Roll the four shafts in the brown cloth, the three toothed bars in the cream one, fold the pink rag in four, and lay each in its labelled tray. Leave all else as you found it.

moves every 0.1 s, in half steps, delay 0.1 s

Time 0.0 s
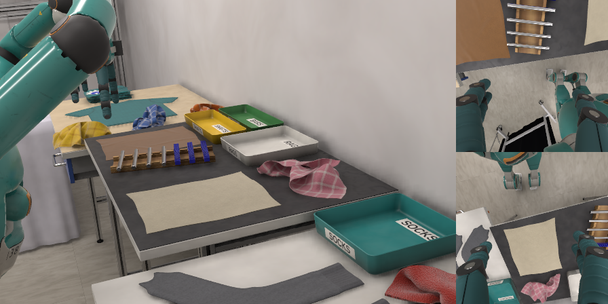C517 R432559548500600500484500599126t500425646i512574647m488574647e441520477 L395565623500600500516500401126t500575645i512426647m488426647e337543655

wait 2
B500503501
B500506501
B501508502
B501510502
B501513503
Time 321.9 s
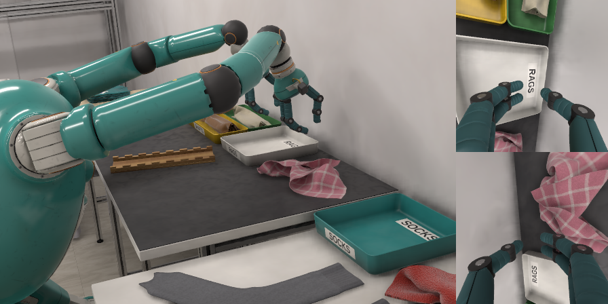C517 R545591594537592514415539466027t500477645i512521646m488522647e492551520 L524592649536592515585461534027t500523646i512478646m488478647e434552667

B500468500
B500470500
B500472501
B500474501
B500475500
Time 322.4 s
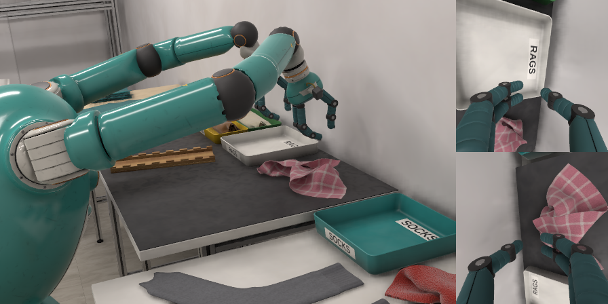C517 R551591579537592514415539466027t500477645i512521646m488522647e498551505 L530592634536592515585461535027t500523646i512478646m488478647e440552651

B500477500
B500480500
B500483501
B500485500
B500487500
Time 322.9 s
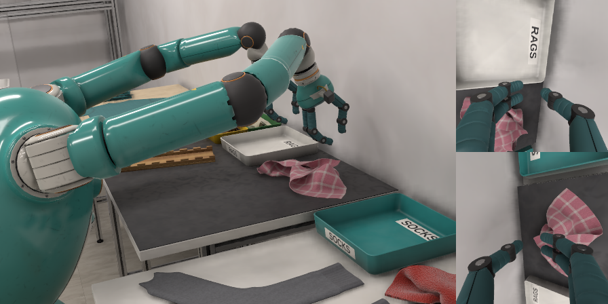C517 R555591568537592514415539466027t500477645i512521646m488522647e503551494 L534592623536592515585461535027t500523646i512478646m488478647e444552640

B500489500
B500492500
B500495500
hold
hold
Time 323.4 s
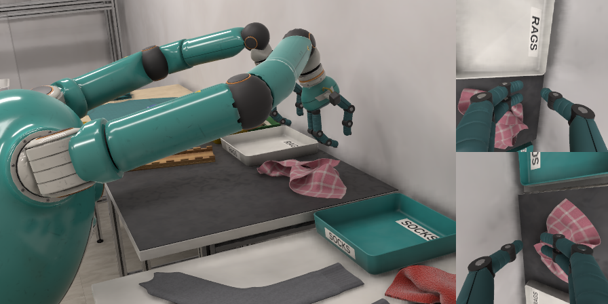C517 R557591563537592514415539466027t500477645i512521646m488522647e505551489 L536592618536592515585461535027t500523646i512478646m488478647e446552635

R499500496500508502500 L505500493498498500500t500498500i500501500m500502500
R498502488499516506500 L509502484494494501500t500496499i500502500
R498502482500522508500 L513502475492492502500t500489496i500507498m500507498
R498504480500526510500 L515502472491490504500t500497499i500501500m500502500
R498504480498530511500 L516502470489488504500t500491497i500507498m500507498
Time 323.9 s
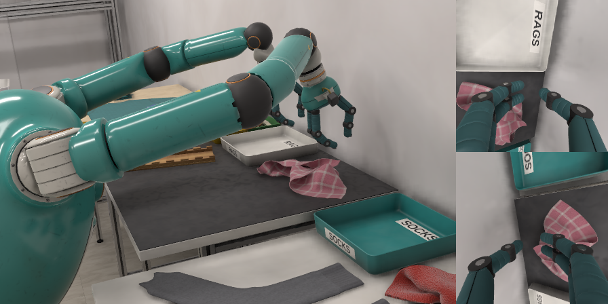C517 R557591561535593511410536474027t500477645i512521646m488522647e504551490 L537592616535593513584463539020t500518644i512480646m488481646e448553633

R498506480499530513500 L516504470488488502500t500504502i500500501m500499501
R496508482499530513500 L516504468490488502500m500499501
R496508482500530510500 L516504468490488502500
R496508482500528510500 L516504468488488501500
R496508482499528513500 L514506468487486499500
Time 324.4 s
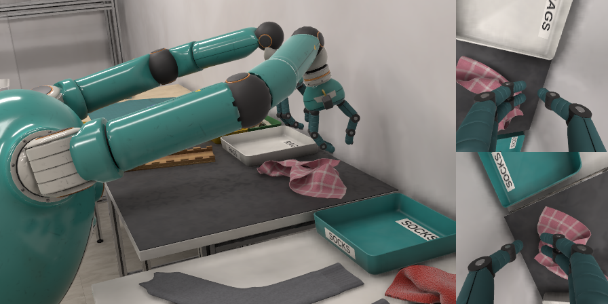C517 R556593556526596502404526500027t500477645i512521646m488522647e504551492 L542593607531595507580470551018t500518645i512483646m488483646e453553624

R497510484500530510500 L514506468489486498500
R497510486500530510500 L513506467489486498500
R497510484502530510500 L513506465487484499500
R495510485504530509500 L513506463487484499500
R494510483506530507500e503500485 L513508467487484499500
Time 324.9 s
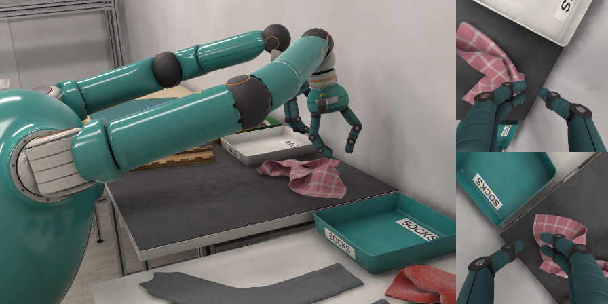C517 R555595551516599496405516527027t500477645i512521646m488522647e504553494 L545595598532595501572476565019t500519645i512482646m488482647e457555618

R495512485506530507500 L511508467487484499500
R493514487504530507500 L512510469487484499500
R493516487504530509500 L512510469489486498500
R495516487504530509500 L513512473489484498500
R496518489506530507500 L513512475487484499500
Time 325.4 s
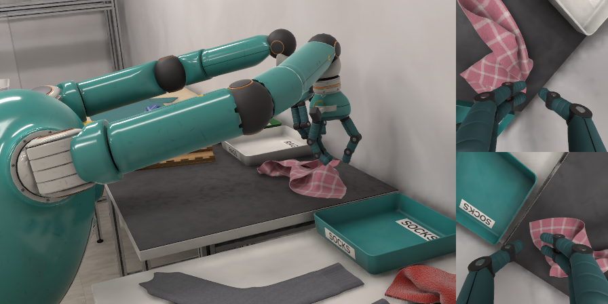C517 R553599548508600497415508553027t500477645i512521646m488522647e505554491 L549597589533594495561483577019t500519645i512482646m488482647e459557613

R496522493506528507500 L512514479489486498500
R497526496504528509500 L510518481491488498500
R498532500504528507500 L511524485491490498500
R496538503505526505500 L512528487492490500500e502510491
R498534502505520503500 L511524492494494499500
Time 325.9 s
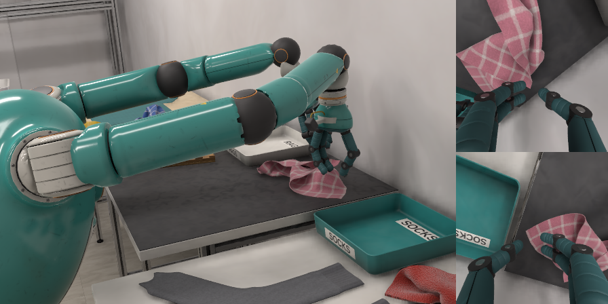C517 R552605546500600500432500574027t500477645i512521646m488522647e506559489 L552602584536593490551489585019t500519645i512482646m488482647e460560610

R498524502505512503500 L507516494498496498500
R499512504502506502500
L500504500
L500500500
hold
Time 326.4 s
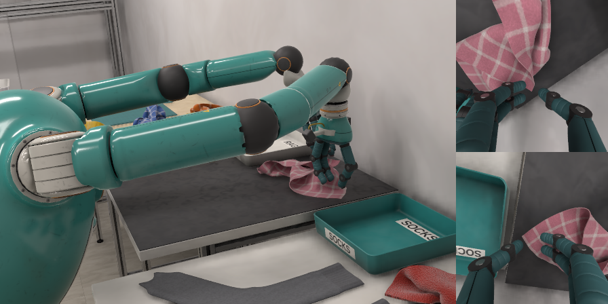C517 R551611547498600503441496581027t500477645i512521646m488522647e506562488 L554605582537592489548491587019t500519645i512482646m488482647e461562608

L500500500
L498504500
L498508500
L498510500
L496512501
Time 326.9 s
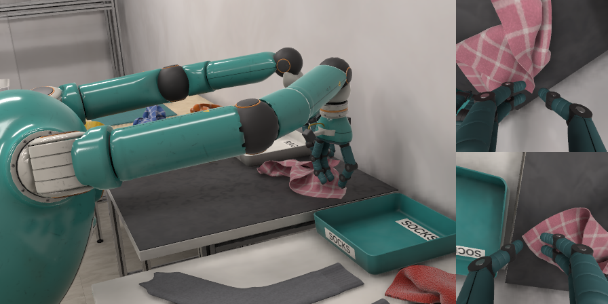C517 R551611547498600503441496580027t500477645i512521646m488522647e506562488 L553607582537592489548491587019t500519645i512482646m488482647e461562609

L496514501
L498514500
L500514500
L500514500
L500514500
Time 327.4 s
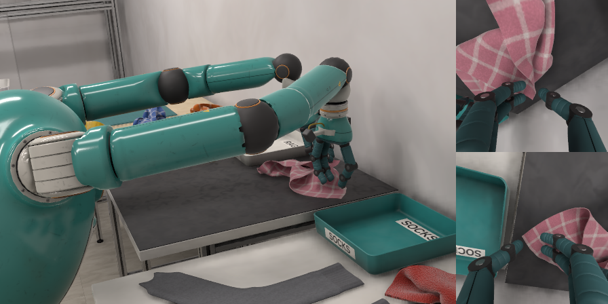C517 R551611547498600503441496580027t500477645i512521646m488522647e506562488 L553610582537592489548491587019t500519645i512482646m488482647e460564611

L500514500
L500512500
L500508500
hold
hold
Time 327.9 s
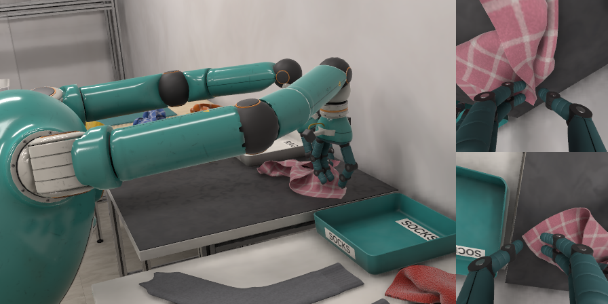C517 R551611547498600503441496580027t500477645i512521646m488522647e506562488 L553613582537592489548491587019t500519645i512482646m488482647e460566611

hold
R496504503 Lt500495500i500505500m500505500
R495508507
R496512509 L502500502t500495500i500505500m500505500
R496510509 Lt500495500i500505500m500505500
R495510507 Lt500495500i500505500m500505500
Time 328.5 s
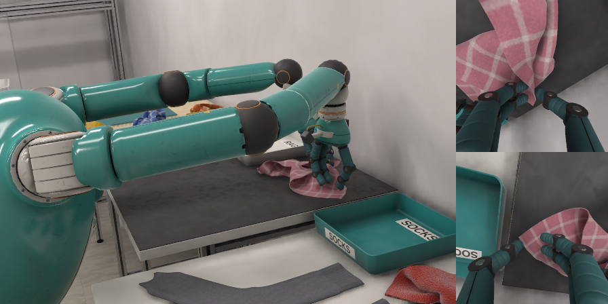C517 R550613548498600503441496580027t500477645i512521646m488522647e506563488 L553613583537592489548491587009t500514645i512487646m488487647e460566611

R497508507 L500500500t500495500i500505500m500505500
R499508504e498494502 Lt500495500i500505500m500505500
R498506502e500494502 Lt500495500i500505500m500505500
R498504502500498500500 Lt500495500i500506500m500506500
R500508502 Lt500498499i500507499m500507499
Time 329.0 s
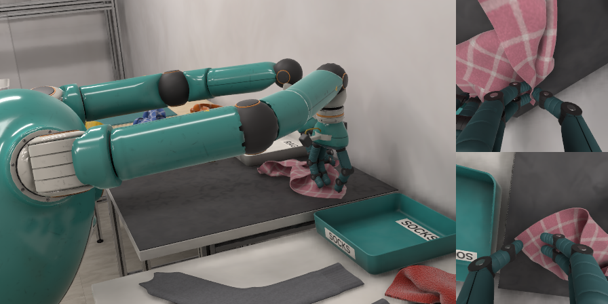C517 R550615549498600503441496580027t500477645i512521646m488522647e506562489 L553613583537592489548491587000t500508646i512492648m488492648e460566611

R500506502500500500500 Lt500496498i500504498m500504498
Lt500490495i500508496m500508496
R500506500 Lt500484493i500512494m500511494
R500506500 Lt500481491i500515493m500514493
R500506500
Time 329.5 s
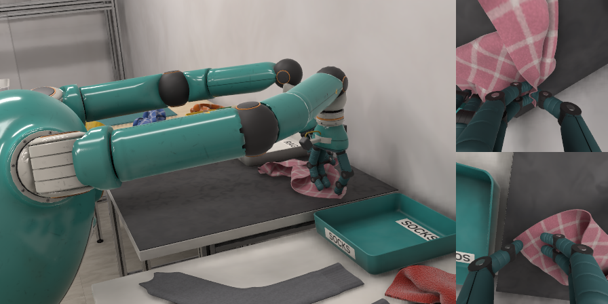C517 R550616550498600503440496580027t500477645i512521646m488522647e506563489 L553613583537592489548491587000t500507646i512493647m488496647e460566611

hold
R500502500
hold
hold
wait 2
R500504500
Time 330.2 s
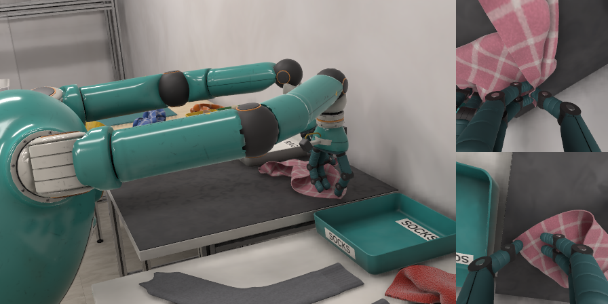C517 R550617550498600503440496580027t500477645i512521646m488522647e506564489 L553613583537592489548491587000t500507646i512493647m488496646e460566611

R500506500
R500508500
R500506500
R498508500
hold
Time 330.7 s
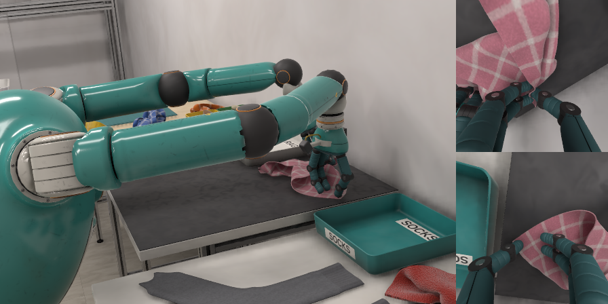C517 R550618550498600503440497580027t500477645i512521646m488522647e506564489 L553613583537592489548491587000t500507646i512493647m488496646e460566611

R500508500t500500501
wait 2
Rt500504500i500495500m500495500
Rt500505500
Ri500495500m500494500
Rt500505500i500495500m500495500
Rt500505500i500495500m500495500
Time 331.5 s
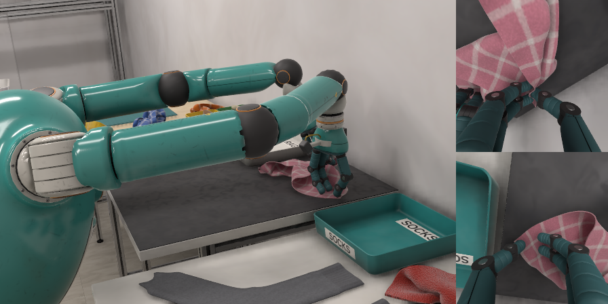C517 R550618550498600503440497580018t500481645i512516646m488517647e506564489 L553613583537592489548491587000t500507646i512493647m488496646e460566611

Ri500495500m500495500
Rt500504500i500495500m500495500
Rt500504500i500495500m500495500
R500506500t500504500i500495500m500495500
Rt500504500i500495500m500495500
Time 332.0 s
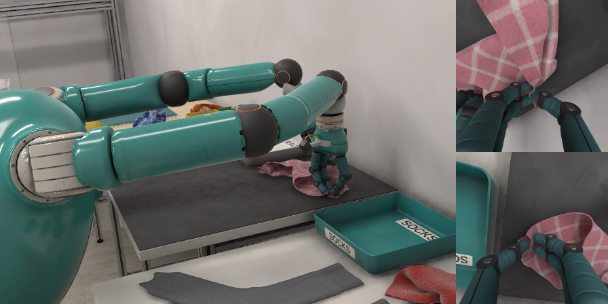C517 R550618550498600503440497580005t500487645i512509647m488509647e506564489 L553613583537592489548491587000t500507646i512493647m488496646e460566611

R500508500t500504500i500495500m500495500
Rt500504500i500495500m500495500
Rt500505500i500495500m500495500
Rt500501500i500497500m500497500
Rt500508497i500494497m500494497
Rt500514494i500489495m500489495
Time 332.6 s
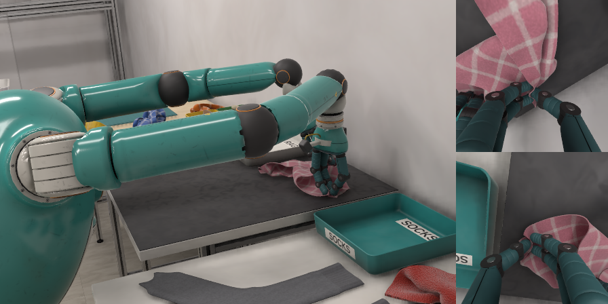C517 R550617550498600503440496580000t500490646i512505647m488505647e506564489 L553613583537592489548491587000t500507646i512493647m488496646e460566611

R500508498t500518491i500486493m500486493
hold
hold
Rt500516492
hold
hold
R500508500
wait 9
R500500498500498498500 L497490507
R500490498501498496500 L493480514
R498482498501498494500 L487474515
R498476498501496494500 L482474514
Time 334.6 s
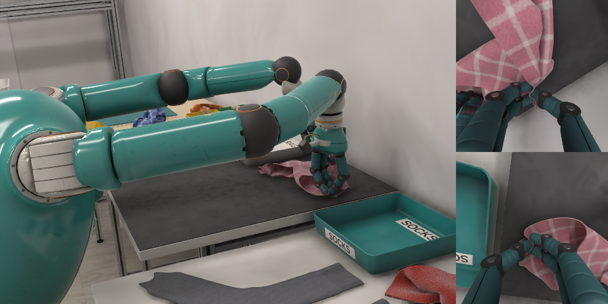C517 R549617550499600503440497580000t500491645i512504647m488504647e507564488 L552611584537592489548491587000t500507646i512493647m488496646e460565612

R496474499503496493500 L482472512
R498474498503496495500 L480472512
R498474498501498496500 L478472513
R496474501501496494500 L478474511
R496470501503494493500 L475472509498500500500
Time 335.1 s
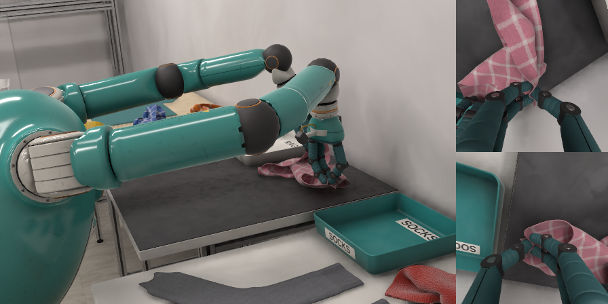C517 R549610549505600505437499578000t500491645i512504647m488504647e507561485 L547604587537592489548491587000t500507646i512493647m488496646e457562620

R496468499505492495500 L471470508496498501500e480484533
R496468499507490494500 L467468507e480480533
R496468501507490494500 L463468508498500500500e477486536
R496466501505490495500 L457470507496500501500e475488538
R494464501505490495500 L454468506
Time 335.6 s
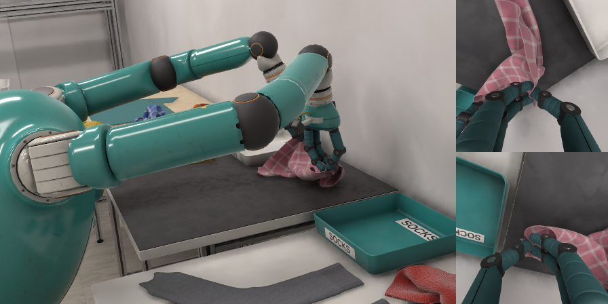C517 R548602549510599510431500573000t500491645i512504647m488504647e507558480 L539595589537592488547493588000t500507646i512493647m488496646e452558628

R494460501507490492500 L454466504498500500500
R494466501507490494500 L452472504498500500500
R494464501507490494500 L451468502496500501500
R494464501505490495500 L449468501496500501500
R494464501505490493500 L451468498
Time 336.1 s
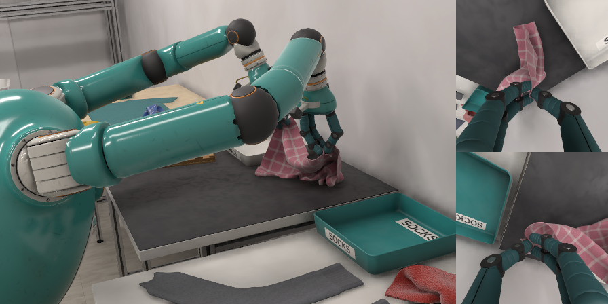C517 R546592550514598517425500566000t500491645i512504647m488503647e506554476 L527587590537592485547495588000t500507646i512493647m488496646e444555638

R492466502505490493500 L452470496498500500500
R492466502505490495500e496484489 L453470491496500503500
R492466502503490495500e494480491 L452470488e481482514
R490466500501488496500 L452470484496500503500e480478512
R488466501501488496500 L450470478
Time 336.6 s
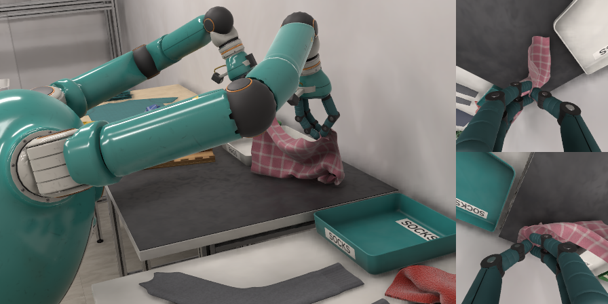C517 R545583550518596522419501559000t500491645i512504647m488503647e505550474 L514578588537591483547498588000t500507646i512493648m488497646e438551643

R486468501503490495500 L450472474498502502500
R486466501503490495500 L451470470498502500500
R486466501501490496500 L450472468496500503500
R484468503502490498500 L450472466496500503500
R484470501502490498500 L453472463
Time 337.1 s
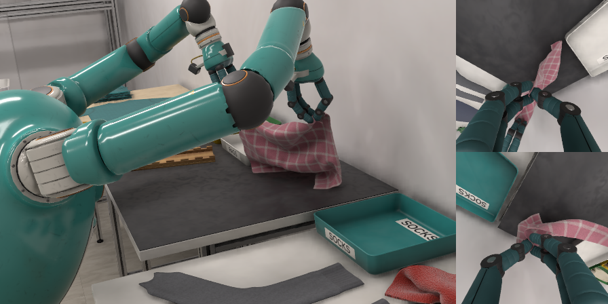C517 R541574551520595526414504550000t500491645i512504647m488503647e504546472 L500570581536591481547500588000t500506646i512493648m488497646e435546645

R484470501503490495500 L455474462498502502500
R484470501503490495500 L459476460496502503500e500476490
R484472501501490496500 L463476461
R484474501501490496500 L466478464496500501500
R486476501501490496500 L470480463
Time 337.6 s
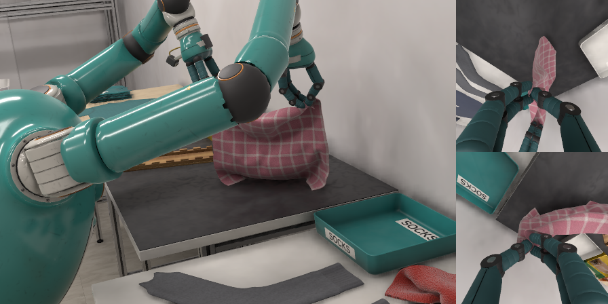C517 R536565551520593530410506542000t500491645i512504647m488503647e503543471 L489563570534591478548503588000t500506646i512493648m488497646e435541642

R486476501501492496500 L474478463
R486476501501492496500 L473478461498502502500
R486476501499492496500 L475480458
R484476501500492498500 L477480458498500500500
R484478501500494498500 L478480456
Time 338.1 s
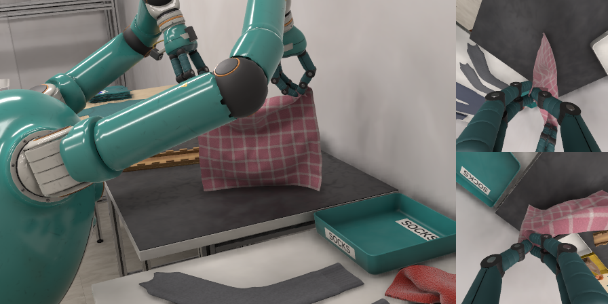C517 R533559552522592532407510535000t500491645i512504647m488503647e502541471 L481558560533591476548505587000t500506646i512493648m488497646e438536637

R484480501501494496500 L480482453498500500500
R484480501501492496500 L483482450
R484480499499492496500 L485482450498500500500e509474465
R484482501499492496500e493484497 L487484450498502500500
R484482501501492496500 L487484450
